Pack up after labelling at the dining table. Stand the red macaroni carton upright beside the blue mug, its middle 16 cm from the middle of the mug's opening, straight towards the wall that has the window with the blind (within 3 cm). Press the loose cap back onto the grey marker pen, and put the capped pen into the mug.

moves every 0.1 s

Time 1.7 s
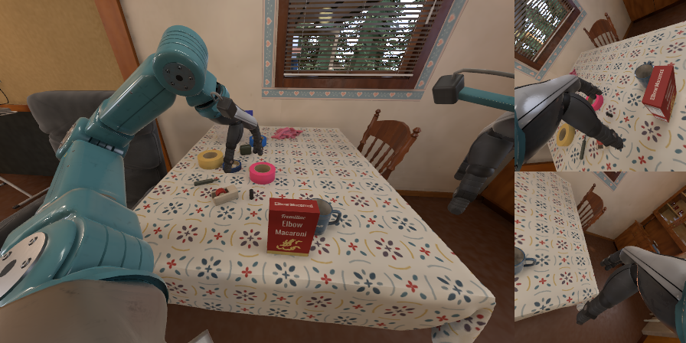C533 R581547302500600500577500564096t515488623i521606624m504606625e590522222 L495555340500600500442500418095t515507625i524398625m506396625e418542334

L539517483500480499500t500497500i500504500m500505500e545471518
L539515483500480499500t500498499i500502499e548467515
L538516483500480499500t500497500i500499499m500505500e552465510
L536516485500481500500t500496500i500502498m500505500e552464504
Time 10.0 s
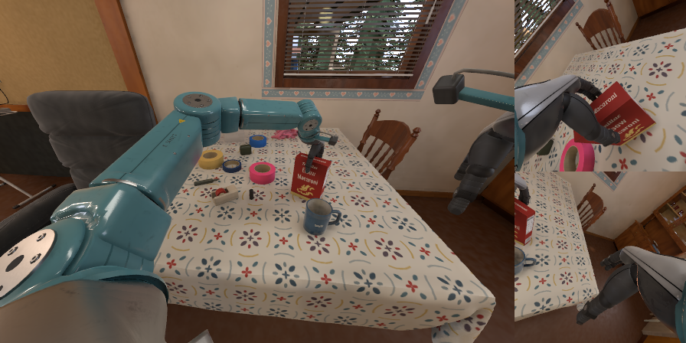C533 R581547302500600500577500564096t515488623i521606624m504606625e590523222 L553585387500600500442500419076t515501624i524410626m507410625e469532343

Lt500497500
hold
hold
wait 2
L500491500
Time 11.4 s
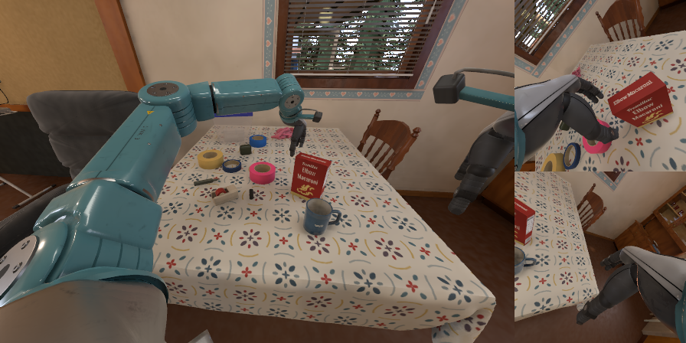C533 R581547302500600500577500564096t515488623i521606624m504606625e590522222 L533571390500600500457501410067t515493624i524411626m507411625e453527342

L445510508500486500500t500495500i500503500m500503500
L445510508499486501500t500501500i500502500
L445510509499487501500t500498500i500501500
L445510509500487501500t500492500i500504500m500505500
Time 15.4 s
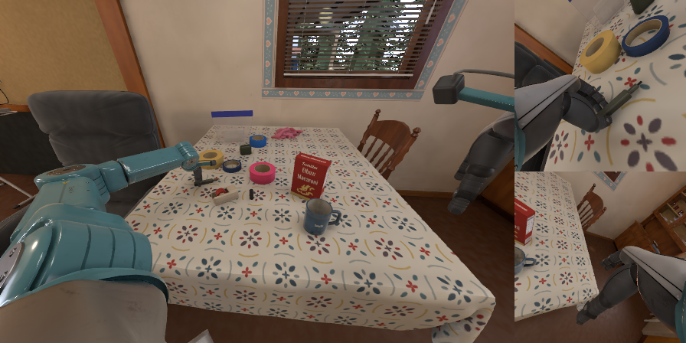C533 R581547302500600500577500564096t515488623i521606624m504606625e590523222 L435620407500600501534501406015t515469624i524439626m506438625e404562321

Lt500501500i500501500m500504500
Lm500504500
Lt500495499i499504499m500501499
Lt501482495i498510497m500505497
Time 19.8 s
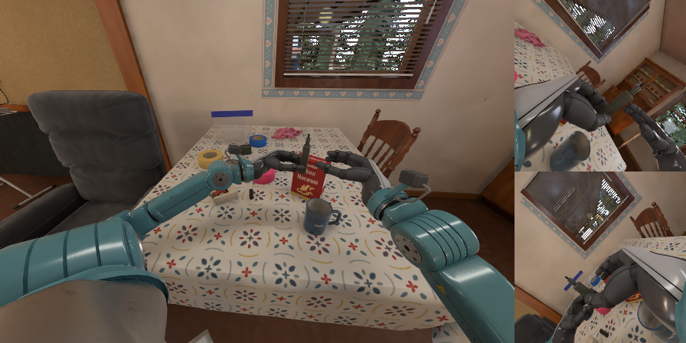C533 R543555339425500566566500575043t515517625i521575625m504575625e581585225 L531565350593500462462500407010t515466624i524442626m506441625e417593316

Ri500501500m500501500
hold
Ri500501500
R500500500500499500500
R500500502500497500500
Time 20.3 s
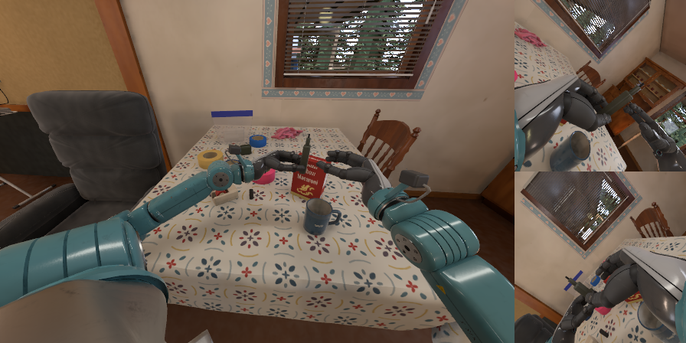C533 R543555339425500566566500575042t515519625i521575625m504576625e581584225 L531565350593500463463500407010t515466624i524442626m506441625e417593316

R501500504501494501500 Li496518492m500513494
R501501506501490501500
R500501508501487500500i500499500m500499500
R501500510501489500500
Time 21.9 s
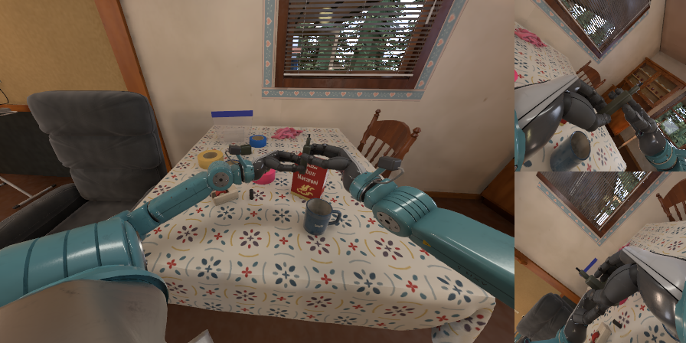C533 R534555349412498547547498588026t515527624i521567625m504569625e583552236 L531565350593500463463500407010t515466624i521441626m507441625e417593316

Rt500503500i500495500m500496500
Rt500503500i500495500m500495500
Ri500495500m500495500
Rt499503500i500495500m500495500
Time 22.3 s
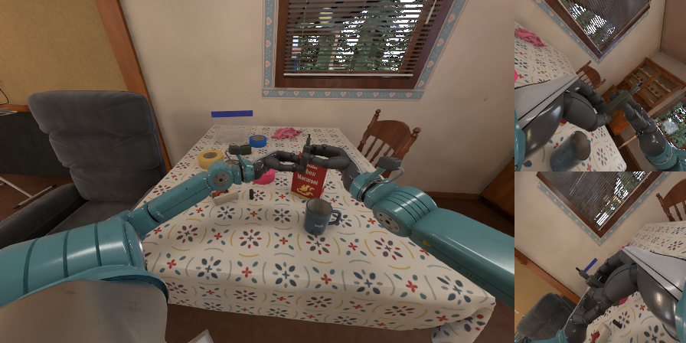C533 R534555349412498547547498588019t516530624i521562625m504565625e583552236 L531565350593500463463500407010t515466624i521441626m507441625e417593316

Ri500495500m500495500
Rt500503501i500499500m500495500
Rt500498500m500495500
Ri500501499m500497500
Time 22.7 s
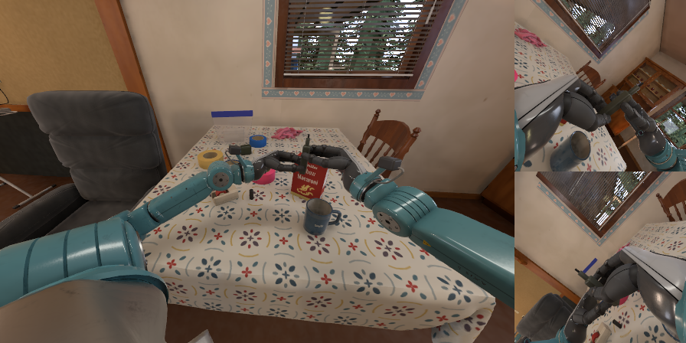C533 R534555349412498547547498588014t515531625i521560626m504559626e583552236 L531565350593500463463500407010t515466624i521442625m507441625e417593315

Rt501511496i499490497m500497498
Rt502524492i499483494m500493496
Rt503532487i499479491m501490494
Rt503530488i499480491m501490495
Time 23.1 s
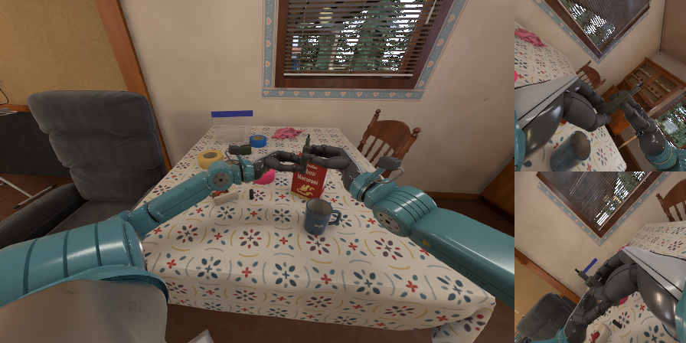C533 R534555349412498547547498588010t515532624i523557625m504558625e583552236 L531565350593500463463500407010t515466624i521442625m507441625e417593316

hold
Rm500491496 Lt505472488i499518493m498515493
Rt503531487i491484493
R500499501
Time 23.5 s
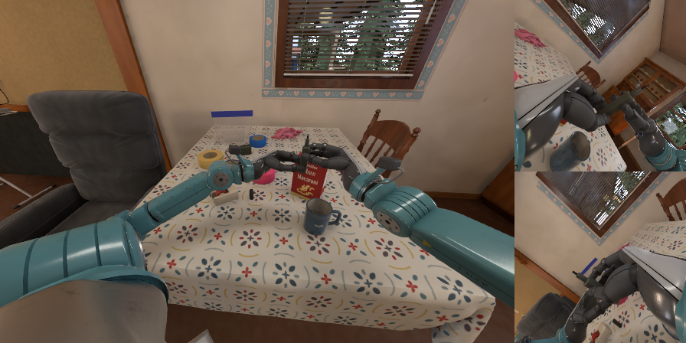C533 R534555349412498547547499588010t515531624i527554625m505557624e583552236 L531565350593500463463500407010t514466624i523442626m507440625e417593316

Rt505532486i493483492m500492496 Lt503486496i499509497m499508497
Lt499500500i499500500m501500500
Lt499500500i498499500m501498500
Lt499501500i499498500m501497500
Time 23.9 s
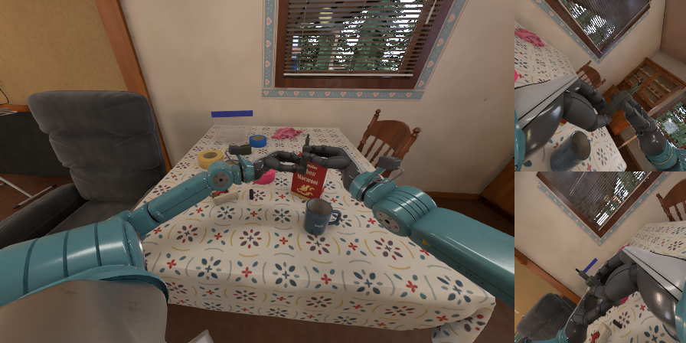C533 R534555349412498547547498588007t515535623i520556625m504557624e583552236 L531565350593500463463500407013t515468624i523440626m507440626e417593316

Rt504527489i500480491 Lt499501499i499498499m500497500
Lt499502499i499498499m500497500
Lt500508499i500491499m500492500
Lt501512500i501489500m499490500
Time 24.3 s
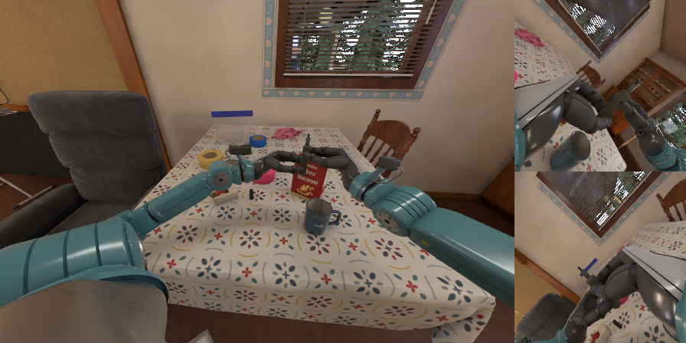C533 R534555349412498547547498588007t515535623i516557625m504557624e583552236 L531565350593500463463500407021t514472624i522437625m508435625e417593316

Lt501512500m499492500
Lt501505501i501496500
Rt502526488i504479490 Lt501500501i501499500
hold
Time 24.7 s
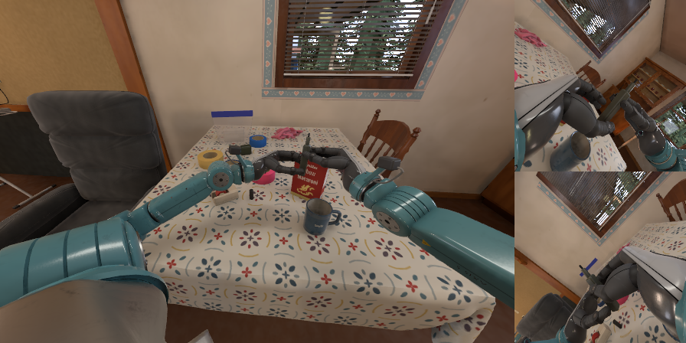C533 R534555349412498547547498588006t517535623i516557625m504556624e583552236 L531565350593500463463500407038t515481624i523428625m507428625e417593316

Rt500526489m500493497 L495500502t500498500
L487500505
L477501510501500502500
L469503515503500505500
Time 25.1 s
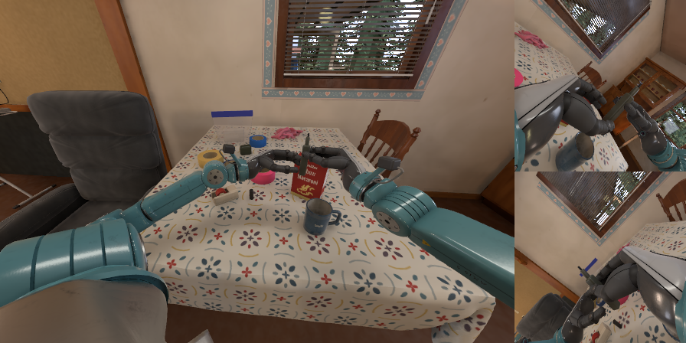C533 R534555349412498547547498588007t516535624i517556625m503556624e583552236 L526565352593501463463500407036t515479624i524428625m507427625e412590314

L470504516505501508500i500499500
Rt500527488m501494498 L479506514507502513500
R500500500500501499500 L487508513508502516500m500499500
R499499500499503497500 L490508512509502517500
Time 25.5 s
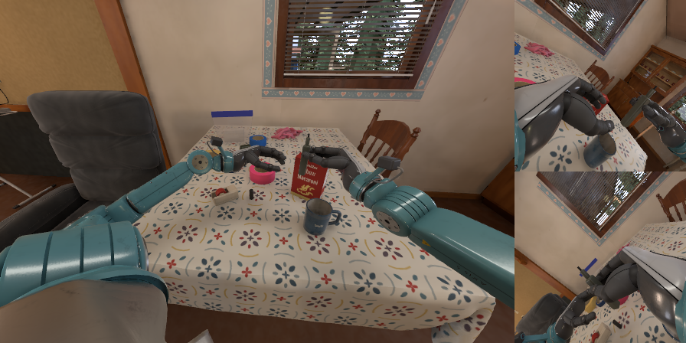C533 R534555349412498548548498588007t516534624i517556625m504557625e583553236 L516569359590520462461502408037t515479624i524427625m507427625e408585314

R497500500497504495500 L490508512509502518500t500501500i500499500
R496500499496505494500 L491509512509502518500
R497499499495507492500t499528487i503479490e493531499 L491509512509502518500
R498498500495510490500e493520501 L491509512509502517500
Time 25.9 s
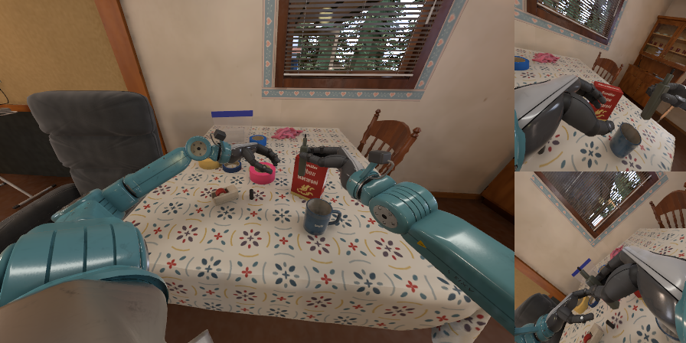C533 R533555349416509554554499584008t516533624i517556625m504557625e582564235 L512573364580547464457504410038t515480624i524426625m507427625e407577318

R497497501495510490500 L491509512509501517500t500501500m500499500
R497498501496509492500e497495504 L491509511509501517500
R498499500497507494500 L491509511509502518500i500499500
R498499500498505495500e500489502 L491509511509502518500
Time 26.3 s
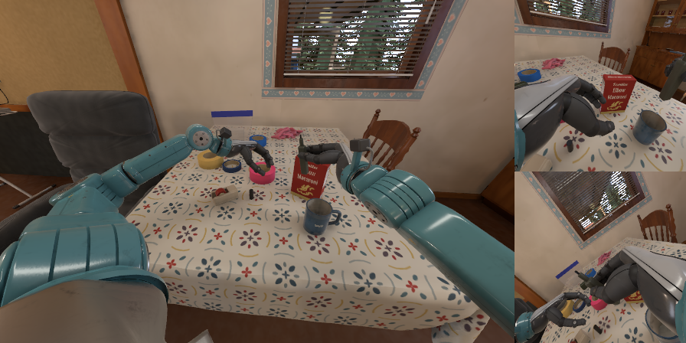C533 R532554349426522564564496576010t513533624i518556625m504558626e580564236 L507578369565570470454504411039t515480624i524426625m507426626e407569322

R498500500498502497500 L492510511509502518500t500501500m500499500
R499499500 L492510511509502517500
L492510511509502517500i500499500
L492510511509501517500
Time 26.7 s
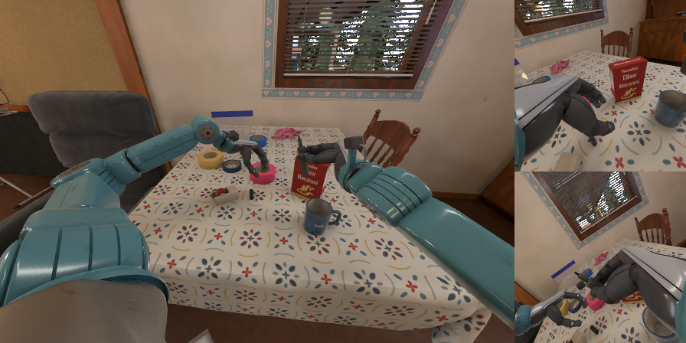C533 R531551349428525564565496576010t512532624i518556625m504559626e581558236 L502579373544587479451504413041t515481624i524425625m507425626e409557325

R500500500 L492510511509501518500t500501500
L492510511509502518500
L492511511509502518500i500499500m500499500
L493512510509502517500
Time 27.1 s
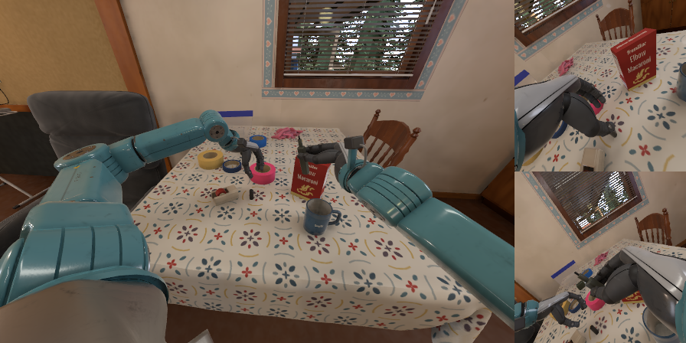C533 R531551349427525564565496576010t512532624i518556625m504559626e580558236 L498584379519598490448502415042t515482624i524424625m507425626e412550329

Rt504529488i501480491m500491496 L493518509508501515500
L494528508507501513500
L496531505504501508500
Rt505529488i496485493m501490495 L499525502502501504500
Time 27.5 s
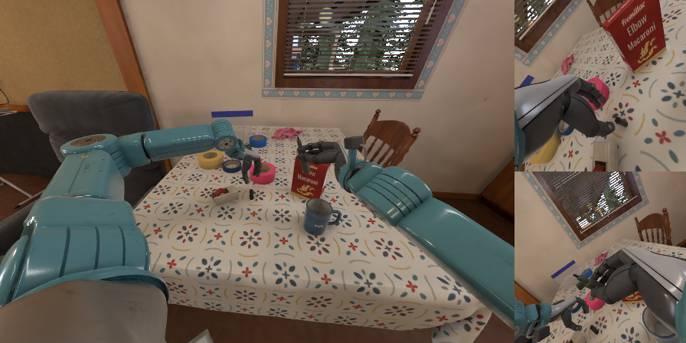C533 R531551349427525564565496576009t511532624i525554625m503560626e581558236 L494594382501600499446500416043t515482624i524424625m507424626e414546331

L500516501
Rt508529488 L500507500
Ri499482492
hold
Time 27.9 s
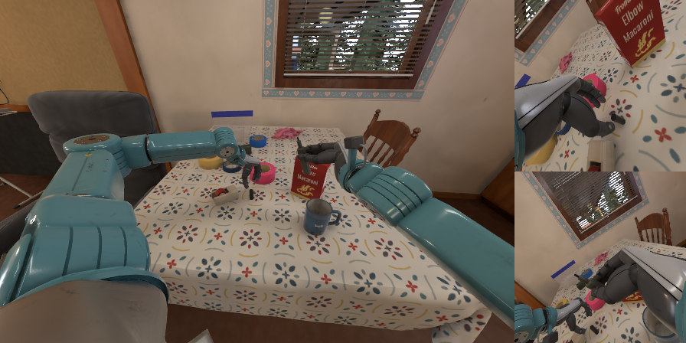C533 R531551349427525564565496576010t510533624i520556625m504559626e581558236 L494599382500600500446500416043t515482624i524424625m507424626e415546331

L500500500
Rt508529487i497483492
hold
L500504500
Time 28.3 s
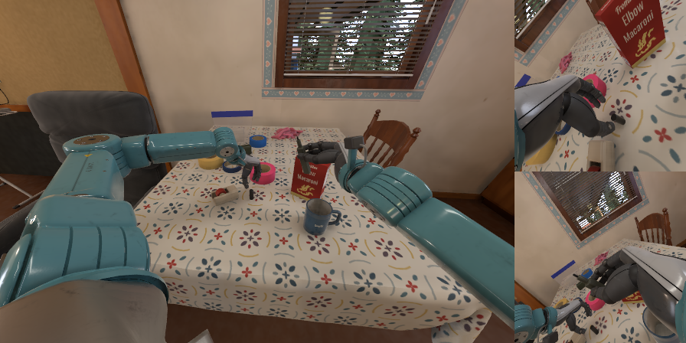C533 R531551349427525564565496576010t512532624i524555625m504559626e581558236 L494599382500600500446500416043t515482624i524424625m507424626e415546331

Rt509530488 L501511501
L501519502t500499500i500501500m500501500
L501525502t501494499i500503499m500503499
L500525501t500498500i500502500m500503500
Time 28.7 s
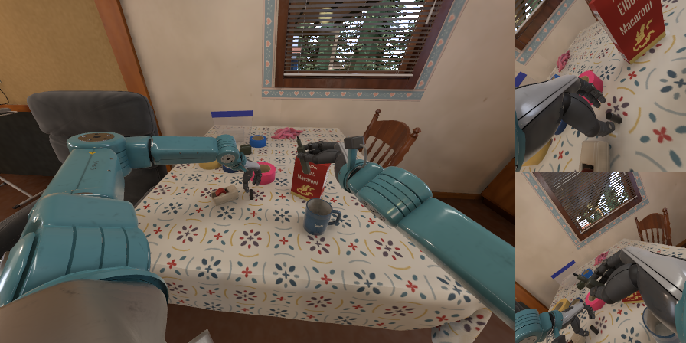C533 R531551349427525564565496576010t513532624i525555625m504559625e580558236 L495606383500600500446500416041t515481624i524425625m507425625e416544332

L500520500t500498500m500502500
Rt509530487 L500512500t501491499i500504500m499505499
L500505500t500499500i500502500m500502500
L500501500t500498500i500502500m500502500
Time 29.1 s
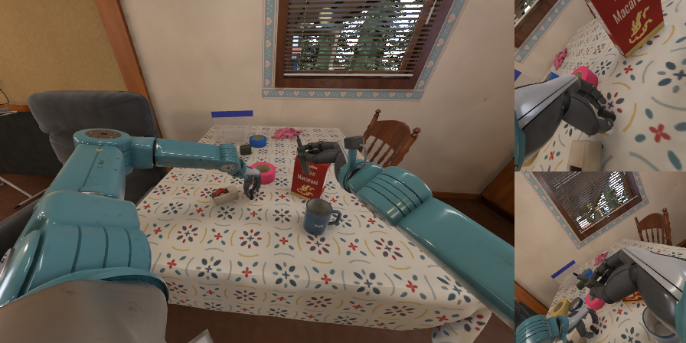C533 R531551349427525564565496576010t514532624i525556625m504559625e580558236 L495612383500600500446500416030t516474624i524428625m506429625e417543333

Lt500492498i500505499m500505499
Lt500498500i500504500m500504500
Rt509530487i495481491 Lt500498500i500504500m500504500
Lt500501502i500503501m500503501
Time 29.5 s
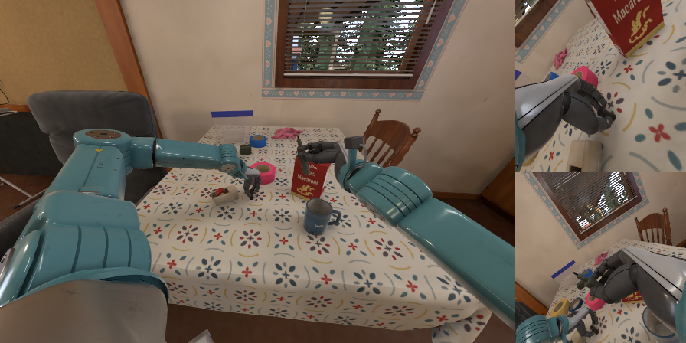C533 R531551349427525564565496576010t514532624i524556625m504559625e581558236 L495612383500600500446500416024t515472623i524432625m506433625e417543333

Lt500499501i500504500m500504500
Ri499479490m500494497 Lt500497500i500504500m500505500
Lt500495500i500505500m500505500
Ri500478490m500497499 Li500504500m500505500
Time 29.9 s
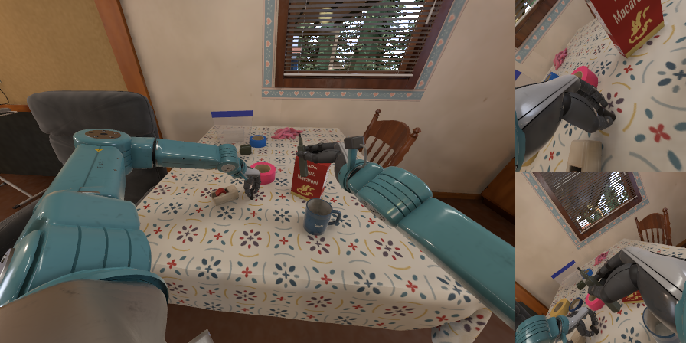C533 R531551349427525564565496576010t518532624i520558625m504556624e581558236 L495612383500600500446500416018t515470624i524437625m506438625e417543333

Lt500496500i500505500m500505500
Lt500496500i500505500m500505500
Lt499500500i500505500m500500499
Li500505500m500499500
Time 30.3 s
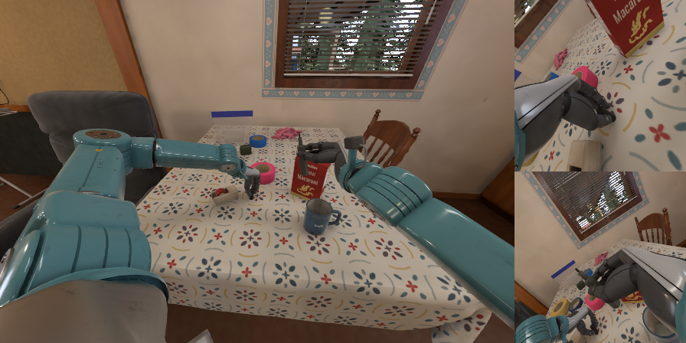C533 R531551349427525564565496576010t517532624i523557626m504557625e581558236 L495612383500600500446500416011t515468625i524442626m506441626e417543333

Rt505530487m501494497 Li500506500
Lt501488497i499504499m500506499
Lt503480494i498506497m499510496
Lt502485496i499502498m499507498
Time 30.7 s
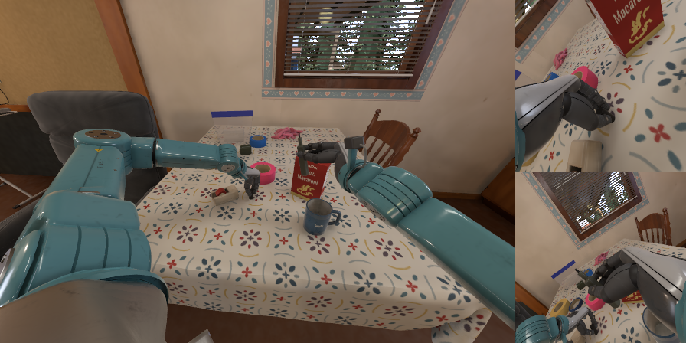C533 R531551349427525564565496576010t517532624i523557626m504557625e581558236 L495612383500600500446500416008t515466624i524445626m506441626e417543333

Lt502485495i499505497m499508496
Lt501483494i499507497m500509496
Lt501482494i498508497m500510495
Lt501482493i498508497
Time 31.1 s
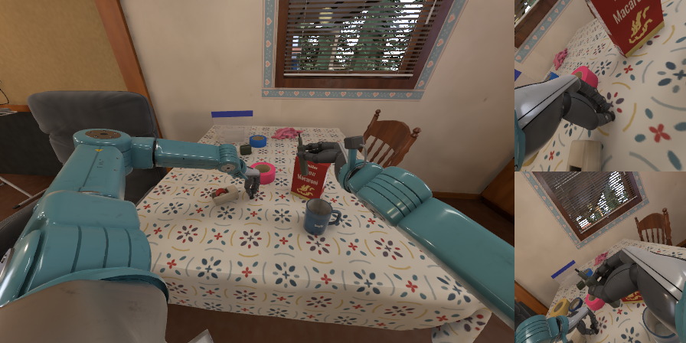C533 R531551349427525564565496576010t517532624i523557626m504557625e581558236 L495612383500600500446500416007t516465624i524444625m506441626e417543333

Lm500511495
L500495500t501481493i498509497
L500486500
L501474499t501480492i498509496m499512494
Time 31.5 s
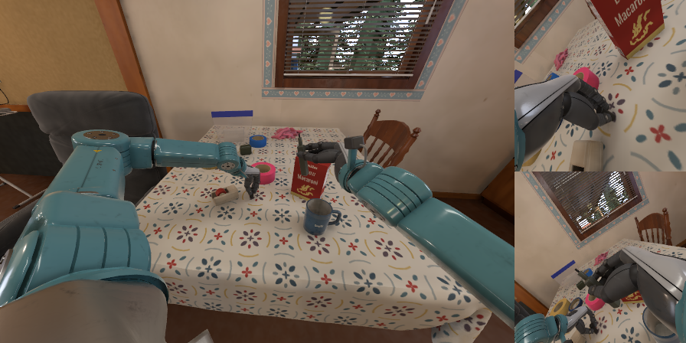C533 R531551349427525564565496576010t517532624i523557626m504557625e580558236 L495609383500600500446500416007t516465624i524445625m507441626e416544332

L502463498
L505454495499502499500t502479492
L508449490498505497500t502478492
L512449485497508496500t502476490i497510496m498513493
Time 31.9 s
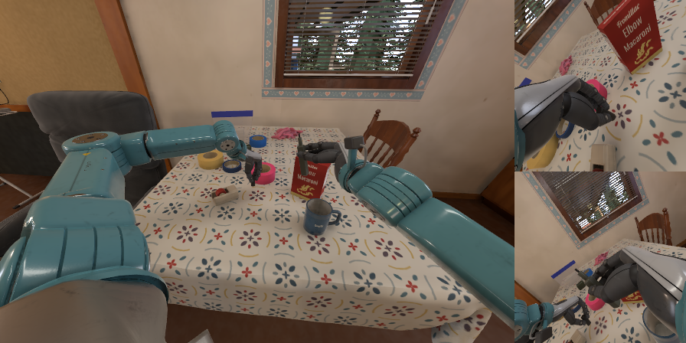C533 R531551349427525564565496576010t517532624i523557626m504557625e581558236 L497591381502600499443500418007t516465624i524445625m507442626e415545331

L516450482496509496500m498514493
Rt504530487i496477489m500495498 L518451480496510495500
L518451479496510495500
L518451479496510495500e508482505
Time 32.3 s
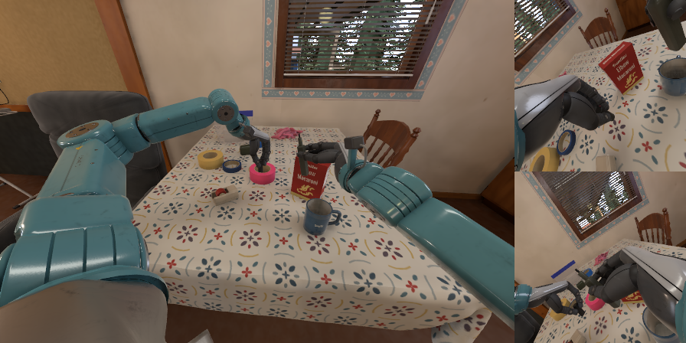C533 R531551349427525564565496576010t516532624i522557625m504557625e580558236 L504570372509599493432501426006t516464624i523444625m505442625e417538332

L519451479496510495500e511480504
L519453479496511494500e511476502
L518451480496511494500e511474501
L518451480496510494500
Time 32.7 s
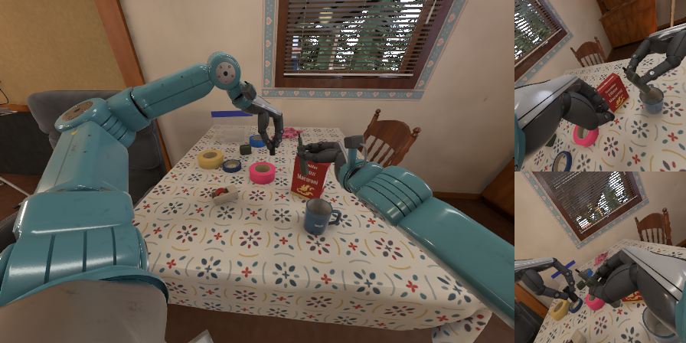C533 R532554349428525564566496575010t516532624i522557625m504557625e580562236 L513553364515598486421503438006t516464624i523444625m505442625e422532334

L518453480495510495500
L518455481496509495500t500477490i498512495
L517461482497508495500
L515476486497507496500
